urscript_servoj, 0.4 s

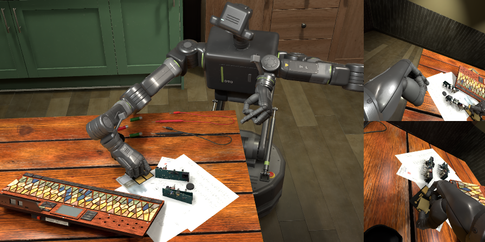R joints 98 28 -35 41 81 -101 -65, 690 -274 0, -9 2 -100, 24 97 0, 26, tips 16 18 107, 16 75 108, 6 44 72, -9 40 64, -21 40 58. L joints 139 43 -89 129 56 -83 151, 566 75 201, 55 -61 -57, -74 -67 0, 0, tips 21 -44 80, 17 -47 124, 6 -44 74, -10 -40 66, -22 -38 60. Torso joints 74. Camera 1745 180 1142, -75 -20 -63, -25 97 -2
servoj([1.7038, 0.4834, -0.6113, 0.7215, 1.4144, -1.7688, -1.1278]) # right
rq_move(185) # right
set_thumb([0.016, 0.018, 0.107]) # right
set_index([0.016, 0.075, 0.108]) # right
set_middle([0.006, 0.044, 0.072]) # right
set_ring([-0.009, 0.040, 0.064]) # right
set_little([-0.021, 0.040, 0.058]) # right
servoj([2.4225, 0.7438, -1.5591, 2.2441, 0.9738, -1.4557, 2.6356]) # left
rq_move(255) # left
set_thumb([0.021, -0.044, 0.080]) # left
set_index([0.017, -0.047, 0.124]) # left
set_middle([0.006, -0.044, 0.074]) # left
set_ring([-0.010, -0.040, 0.066]) # left
set_little([-0.022, -0.038, 0.060]) # left
set_torso([0.074])

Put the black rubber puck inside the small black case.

servoj([1.7126, 0.4831, -0.6103, 0.7235, 1.4147, -1.7766, -1.1202]) # right
rq_move(182) # right
set_thumb([0.016, 0.017, 0.106]) # right
set_index([0.016, 0.076, 0.108]) # right
set_middle([0.006, 0.044, 0.074]) # right
set_ring([-0.009, 0.040, 0.065]) # right
set_little([-0.021, 0.039, 0.060]) # right
set_thumb([0.021, -0.044, 0.081]) # left
set_index([0.018, -0.048, 0.125]) # left
